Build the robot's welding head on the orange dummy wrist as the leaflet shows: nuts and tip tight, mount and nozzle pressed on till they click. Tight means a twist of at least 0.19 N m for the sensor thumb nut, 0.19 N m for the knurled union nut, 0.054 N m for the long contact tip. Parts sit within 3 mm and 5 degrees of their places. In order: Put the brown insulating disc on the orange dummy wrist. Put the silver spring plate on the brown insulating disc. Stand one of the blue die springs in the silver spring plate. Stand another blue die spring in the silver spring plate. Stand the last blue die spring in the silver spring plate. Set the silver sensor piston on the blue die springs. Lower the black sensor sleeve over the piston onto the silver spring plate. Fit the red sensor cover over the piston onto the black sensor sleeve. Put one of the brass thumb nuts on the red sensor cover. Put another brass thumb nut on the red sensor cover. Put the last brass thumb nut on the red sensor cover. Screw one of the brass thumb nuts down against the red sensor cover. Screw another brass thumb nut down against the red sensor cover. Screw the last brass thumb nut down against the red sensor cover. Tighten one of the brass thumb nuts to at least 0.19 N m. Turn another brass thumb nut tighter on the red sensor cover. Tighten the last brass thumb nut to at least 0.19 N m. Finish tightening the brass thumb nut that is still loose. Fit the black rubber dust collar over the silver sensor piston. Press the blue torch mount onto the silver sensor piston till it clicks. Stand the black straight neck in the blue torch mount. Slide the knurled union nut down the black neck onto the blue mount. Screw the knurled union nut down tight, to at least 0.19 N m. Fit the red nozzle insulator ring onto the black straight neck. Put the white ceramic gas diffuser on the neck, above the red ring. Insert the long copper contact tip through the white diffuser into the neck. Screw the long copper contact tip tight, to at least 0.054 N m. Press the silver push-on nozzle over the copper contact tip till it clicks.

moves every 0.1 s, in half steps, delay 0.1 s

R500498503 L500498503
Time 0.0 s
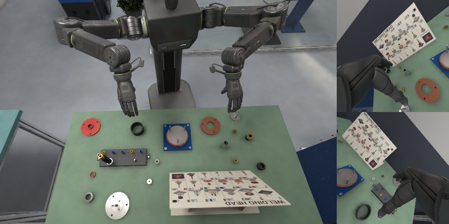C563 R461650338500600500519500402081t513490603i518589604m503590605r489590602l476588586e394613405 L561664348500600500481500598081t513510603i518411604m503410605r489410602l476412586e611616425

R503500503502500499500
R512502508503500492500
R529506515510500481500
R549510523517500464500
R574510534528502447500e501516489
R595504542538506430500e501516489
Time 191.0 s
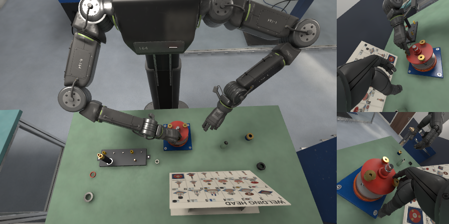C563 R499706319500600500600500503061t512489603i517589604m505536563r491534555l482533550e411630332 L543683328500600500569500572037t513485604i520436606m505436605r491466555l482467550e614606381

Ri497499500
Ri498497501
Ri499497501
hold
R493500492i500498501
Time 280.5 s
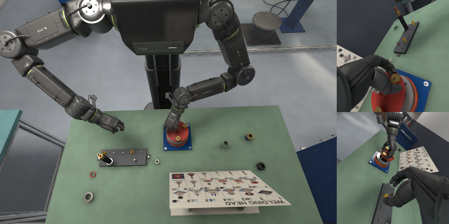C563 R434683326500600500597500476037t512515605i520564605m505564606r491534555l482533550e363603371 L497705335499600502547499588032t512483605i520438605m505438605r492466555l483467550e580654380

L512498532
L512500532499502498500
L508502522499526498500
L506502513500550500500e545466464
L508502509500570500500i499505500m500506499
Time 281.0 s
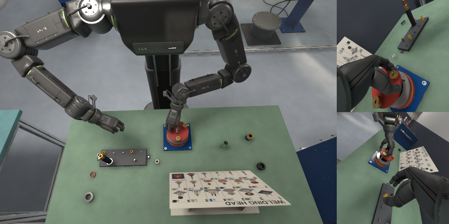C563 R434683325500600500597500476037t512515605i520564605m505564606r491534555l482533550e363603371 L498705338499600500540500592038t512483605i520433605m505433606r492466555l483467550e579656386

L511500506501582502500i500506500m500508499
L514500504501588502500i499507500m500509499
L514500501501590502500i499508499m501510499
L513500500501592502500i499509499m501511498
L513500500503592500500i499510499m502511498
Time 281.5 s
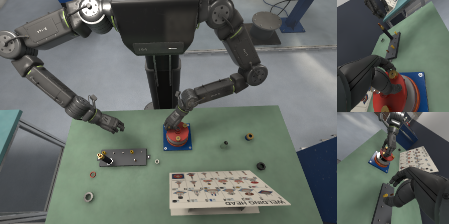C563 R434683325500600500597500476037t512515605i520564605m505564606r491534555l482533550e363603371 L499705337500600499582501557037t512483605i520433606m503433606r492466555l483467550e589646374

L513500500503588500500i499511499m502511498
L513498500501576502500i499511498m502512497
L513498497501558502500m502513497
L513498500501538502500i499510498m502514496e493458446
Li499511498
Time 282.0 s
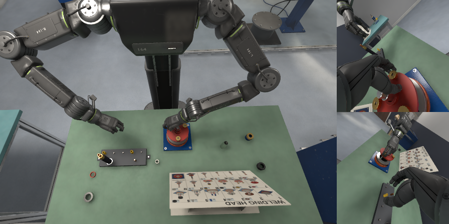C563 R433683325500600500597500476037t512515605i520564605m505564606r491534555l482533550e362603372 L500705336499600500600501509036t512483605i521435606m503434606r492466555l483467550e590633356

Lm502514496
Li498513497m502514495
Lm502515495
Li497514497
L509500508t500502500i498513497m503514495
L495500504i498513497
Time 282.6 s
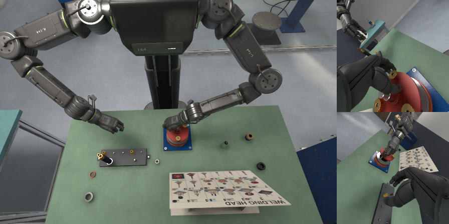C563 R433683325500600500597500476037t512515605i520564605m505564606r491534555l482533550e362603372 L500705335499600500600501503036t512483605i521435605m504435606r492466555l483467550e589630352

L482500500
L480498499m501513495
hold
Li498505499m500506497
Li499502500m500503498
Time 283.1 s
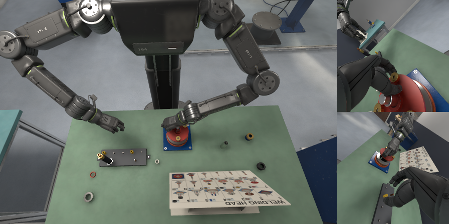C563 R434683326500600500597500476037t512515605i520564605m505564606r491534555l482533550e363603372 L497705335499600501600501503029t512485605i519444604m507443603r492466555l483467550e587632350

Li499500500m500501499
L501498502i500498501m500499500
L501498502500498500500t500498500m500500501
L501498502500484500500i501498501m500499501
L501500502500464500500i501496501m500499502
L500500503499438498500m500496502
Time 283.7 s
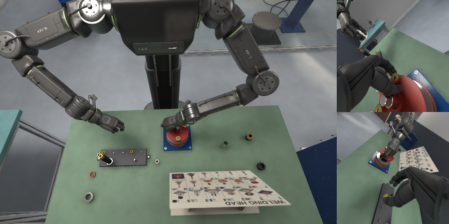C563 R434683326500600500597500476037t512515605i520564605m505564606r491534555l482533550e363603372 L497705335499600501600501505029t512484605i519442605m507443603r492466555l483467550e587632351

L500498503499414498500m498496502
L501498502499396498500i500498500m498496501
L503498500497386500500
L504498499497384500500
L504498499497388500500
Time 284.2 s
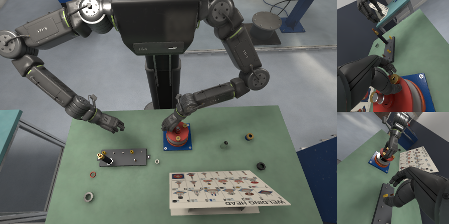C563 R434683326500600500597500476037t512515605i520564605m505564606r491534555l482533550e362603372 L496705335500600502583499556033t512483605i519438605m505438606r492466555l483467550e587645367

L503498500497404500500e444560575
L503498503497424500500
L507498518497452500500
L512498532499476498500
L511500531499504498500
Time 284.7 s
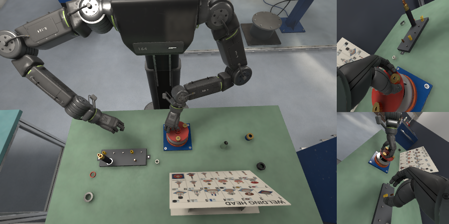C563 R434683326500600500597500476037t512515605i520564605m505564606r491534555l482533550e363603371 L497705336499600501536499593033t512483605i519438605m505438606r492466555l483467550e578656382

L510500521499526498500
L508502512500550500500m500504499
L508502509500568500500i500506500m501506499
L510500505501582502500i500507499m501508498e556440433
L511500504501588502500i500508499e553432420
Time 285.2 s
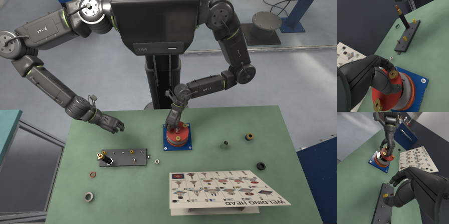C563 R434683325500600500597500476037t512515605i520564605m505564606r491534555l482533550e363603371 L498705338500600500552500585038t512483605i520433606m504433606r492466555l483467550e583653381

L513500502501592502500i500509499m501510498
L513500500501592502500i499509499
L514500498501592502500i499509499m502512498
L514498498503588500500i499509499m502512497
L513498497503574500500m502513497
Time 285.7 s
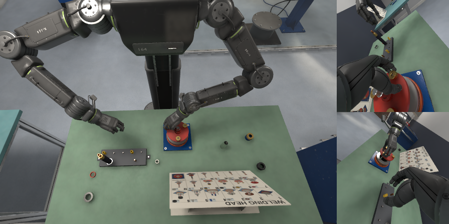C563 R434683325500600500597500476037t512515605i520564605m505564606r491534555l482533550e362603372 L499705337500600499592500540036t512483605i521436606m504433606r492466555l483467550e590640365

L515498495503558500500i498507499m501514496
L513498497501536502500m501515496
L513500502501520502500i498508498m501515496
L511500504m501516495
Li498510498m501516495
